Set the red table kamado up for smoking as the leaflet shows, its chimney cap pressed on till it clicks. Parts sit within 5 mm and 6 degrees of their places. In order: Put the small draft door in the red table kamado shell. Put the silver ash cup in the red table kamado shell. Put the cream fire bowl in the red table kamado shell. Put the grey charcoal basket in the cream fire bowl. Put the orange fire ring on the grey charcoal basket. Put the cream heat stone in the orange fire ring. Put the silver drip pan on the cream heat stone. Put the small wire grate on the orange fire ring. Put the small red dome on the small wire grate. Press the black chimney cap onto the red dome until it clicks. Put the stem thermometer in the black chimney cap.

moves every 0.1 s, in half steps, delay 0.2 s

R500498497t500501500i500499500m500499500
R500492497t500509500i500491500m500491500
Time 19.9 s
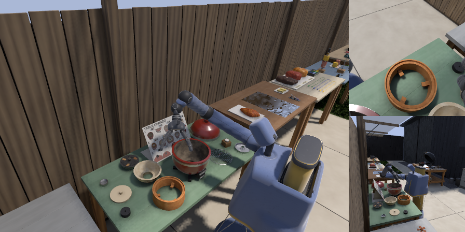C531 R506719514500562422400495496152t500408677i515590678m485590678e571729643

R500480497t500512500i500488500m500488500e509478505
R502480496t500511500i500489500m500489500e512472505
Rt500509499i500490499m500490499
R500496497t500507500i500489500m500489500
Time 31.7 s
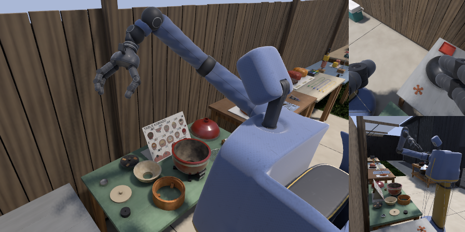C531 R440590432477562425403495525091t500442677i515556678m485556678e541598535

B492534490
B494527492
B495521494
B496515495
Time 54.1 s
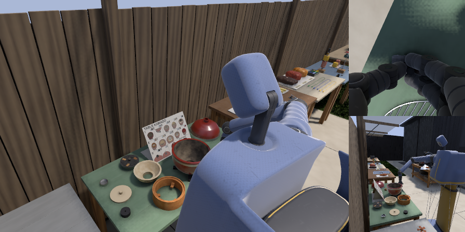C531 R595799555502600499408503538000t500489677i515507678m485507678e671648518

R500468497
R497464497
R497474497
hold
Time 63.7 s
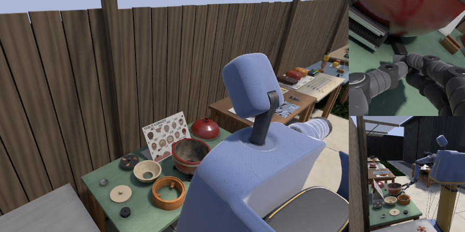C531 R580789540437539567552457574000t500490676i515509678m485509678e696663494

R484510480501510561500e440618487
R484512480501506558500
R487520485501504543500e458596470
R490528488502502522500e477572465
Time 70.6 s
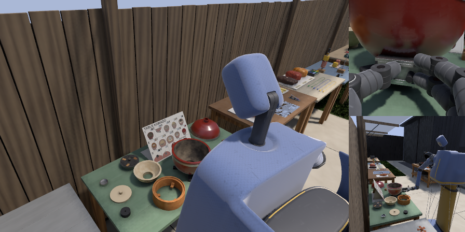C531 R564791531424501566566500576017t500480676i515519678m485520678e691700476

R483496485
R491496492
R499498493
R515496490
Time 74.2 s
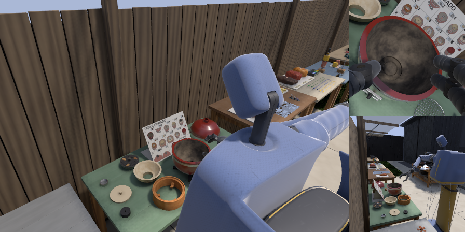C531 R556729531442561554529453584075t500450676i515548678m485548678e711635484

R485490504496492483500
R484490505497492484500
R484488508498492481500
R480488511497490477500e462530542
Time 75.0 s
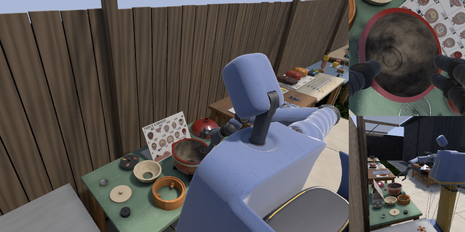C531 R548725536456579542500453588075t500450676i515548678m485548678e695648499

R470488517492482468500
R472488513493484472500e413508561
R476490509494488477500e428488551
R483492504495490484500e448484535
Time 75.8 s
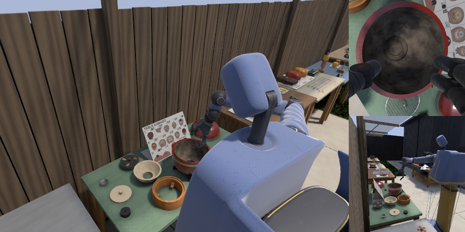C531 R540722542475593529471465589075t500450676i515548678m485548678e668650520

hold
R497496497
hold
hold
R497498497
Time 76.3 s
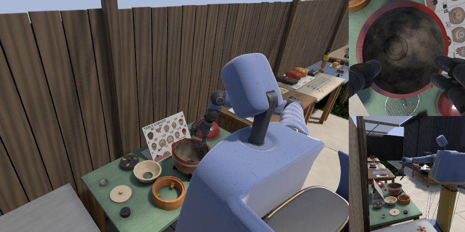C531 R540722542475593529470464588075t500450676i515548678m485548678e667650520

hold
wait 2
B505501506
B516502519
B528502531
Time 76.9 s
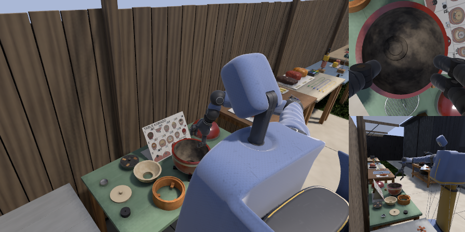C531 R539722542475593529470464588075t500450676i515548678m485548678e667650520

B535503539
B537503541
B532503536
B522502526
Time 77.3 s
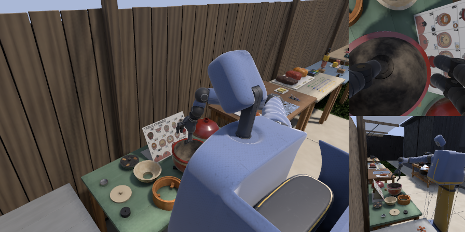C531 R508723551472593525460465584075t500450676i515548678m485548678e637650543

B510501512
hold
hold
hold
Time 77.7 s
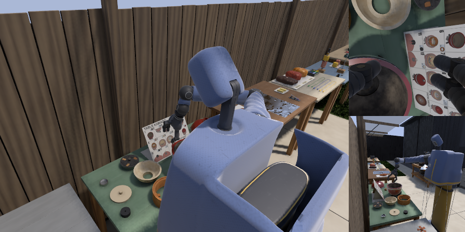C531 R496722552471593525456464582075t500450676i515548678m485548678e626649550

hold
hold
hold
hold
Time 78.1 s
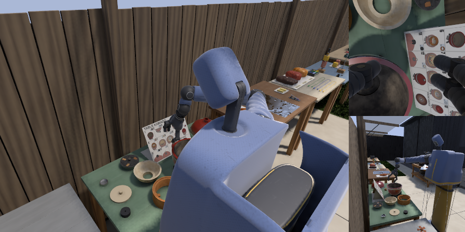C531 R495723552471593524456465583075t500450676i515548678m485548678e624650551

hold
hold
R497478497e504482502
R488462495500498500500e496460508
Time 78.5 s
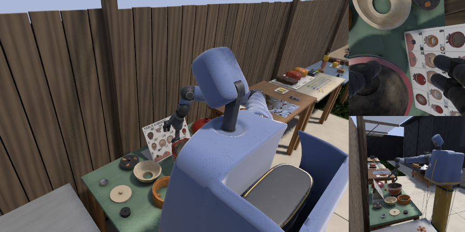C531 R496722552471593524456464582075t500450676i515548678m485548678e625650551

R465472485500492500500e476458515
R439496475500484500500e456470518
R425524471499478498500e444472520
R419542468500476500500e440482518
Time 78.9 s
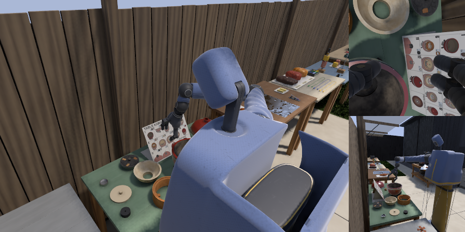C531 R489718549470593523451464580075t500450676i515548678m485548678e618642554

R421550469501476502500e440510512
R422552471501476502500e442534508
R421552469500474503500e441540504
R422552468500474503500e446538503
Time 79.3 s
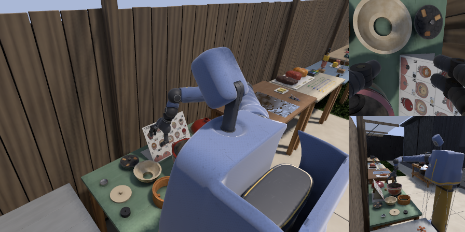C531 R471729543467593517437465569075t500450676i515548678m485548678e602643558

R422552468501476504500
R421550469503476503500
R419552468503476503500
R419552468501476504500
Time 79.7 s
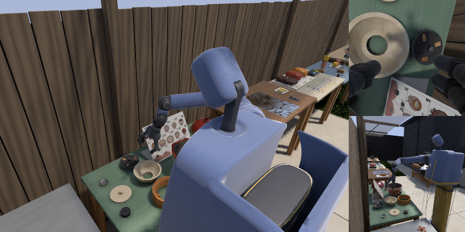C531 R453741537463592511425464556075t500450676i515548678m485548678e588651558

R419552468502476506500
R419552468502476506500
R421552469502476506500
R421554469504476507500
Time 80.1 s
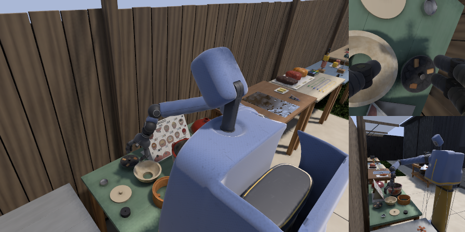C531 R437751531460591505418461543075t500450676i515548678m485548678e577658557

R421554469507478505500
R421552469510478502500
R419550468511478501500
R419552468511480501500e417528475
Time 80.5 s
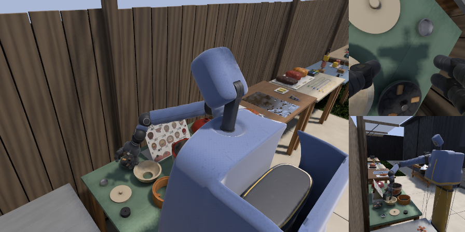C531 R417765524457590501412458524075t500450676i515548678m485548678e557668553

R426550470511480501500e423522475
R434542474510482502500
R451532478507486502500
R466520484506490501500
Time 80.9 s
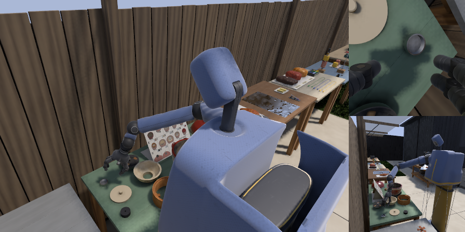C531 R400776518457590501410457507075t500450676i515548678m485548678e540673548

R484508490
hold
hold
hold
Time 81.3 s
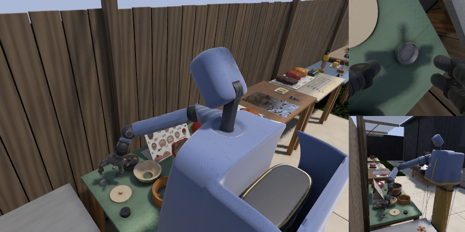C531 R396779516457590501410456502075t500450676i515548678m485548678e535675545

R499498498
hold
R496502498499500496500t500502500i500498500m500498500
R490508498497500490500t500506500i500496500m500496500
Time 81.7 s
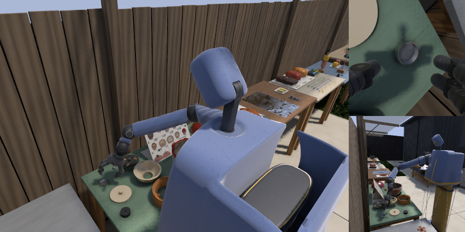C531 R396779516456590501410456502075t500450676i515548678m485548678e535675545

R480516498495498481500t500503500i500498500m500498500
R472526500494498471500t500500501
R467530501492500465500t500498500i500501500m500501500
R467530501492500465500
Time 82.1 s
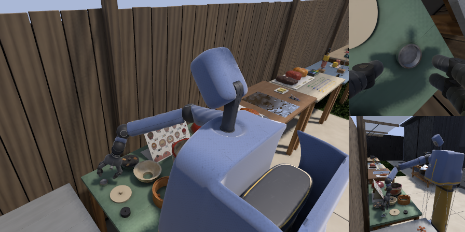C531 R392784517469595497405469502069t500454677i515545678m485545678e522674541

R470530501493498467500
R476534499495498468500
R480536498495500475500t500502500i500499500m500499500
R487536497499500486500t500505500i500496500m500496500
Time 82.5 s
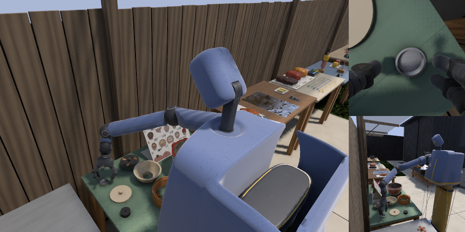C531 R386792517493599490400494503071t500452677i515546678m485546678e495672525

R496530498t500501500i500499500m500499500
R502516499t500501500i500499500m500499500
Rt500499500
hold
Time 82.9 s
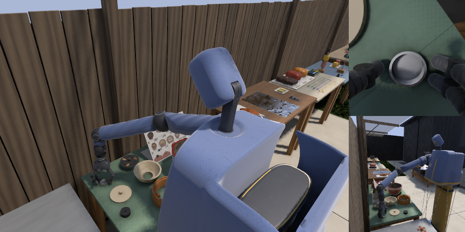C531 R385798517500599489400500503067t500455677i515544678m485544678e486674516

Rt500505500i500495500m500495500
hold
Rt500505500m500495500
Rt500505500i500495500m500495500
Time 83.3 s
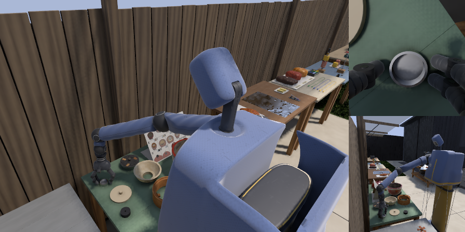C531 R385798517500599490400500503061t500458677i515541678m485541678e486674516

Rt500505500i500495500m500495500
Rt500505500i500495500m500495500
Rt500505500i500495500m500495500
Rt500501500i500495500m500499500
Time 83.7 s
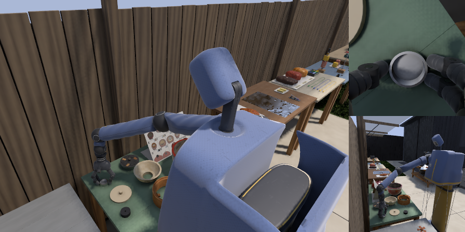C531 R385798517500599490400500503050t500463677i515536678m485536678e486674516

Rt500502500i500499500m500498500
Rt500507498i500496499m500495498
Rt500512497i500493498m500491498
Rt500513497i500492498m500490498
Rt500513497i500491498m500490498
hold
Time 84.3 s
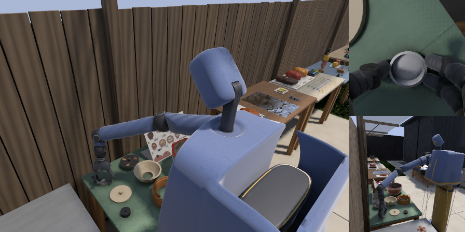C531 R385799517500599490400500503047t500465676i515534678m485535678e486674516

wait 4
R503498497
hold
hold
hold
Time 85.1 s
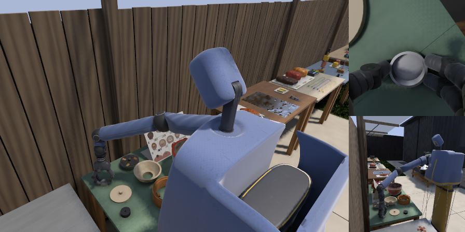C531 R385799517500599490400500503047t500465676i515534678m485535678e487674517

R500476497e493484501
R507452499
R525430505500506500500
R549424509500514500500
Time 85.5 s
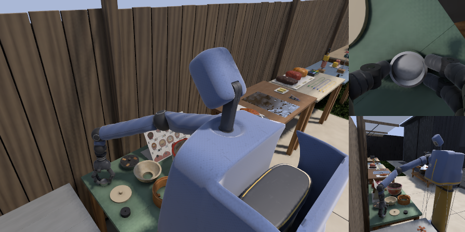C531 R386794518499599490400500503047t500465676i515534678m485535678e488671519

R574432517500518500500e570468570
R589448520499518498500e578454570
R597454524499518498500e583444569
R599458523499520498500e586458561
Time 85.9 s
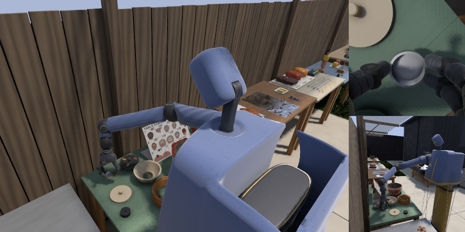C531 R400780521498600491401499515047t500465676i515534678m485535678e506663536

R599458523500520497500e590468553
R599458523499520498500e587454550
R599458523499520498500e591454545
R599456523499518498500e596470538
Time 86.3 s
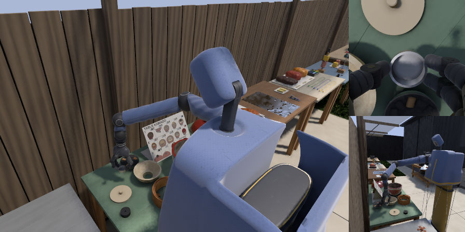C531 R422771527497600492404499529047t500465676i515534678m485535678e527653549

R600458524499518498500e599480533
R598458526499520498500e598476528
R597456524499520498500e593454525
R599458523499520498500e592452521
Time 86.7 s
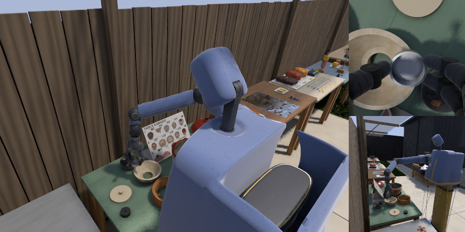C531 R441764532495600492409499541047t500465676i515534678m485535678e544647555

R599456523499520498500e598464516
R599458523499518498500e601476510
R597456524499518498500e605480505
R597458521499520498500e601480500
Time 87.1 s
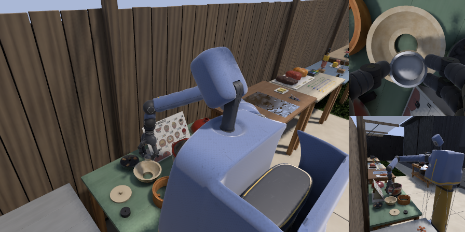C531 R465754538494600493417499556047t500465676i515534678m485535678e572637561

R596458522499520498500
R596458522499520498500
R597458521499518498500
R599458523502518499500
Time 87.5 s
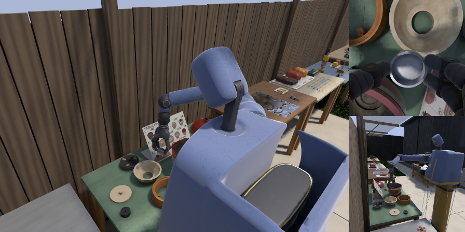C531 R487745544493600493427499568047t500465676i515534678m485535678e596632560

R597456524502520499500e605480476
R596456522499520498500
R595458521497518500500
R596462522500518500500
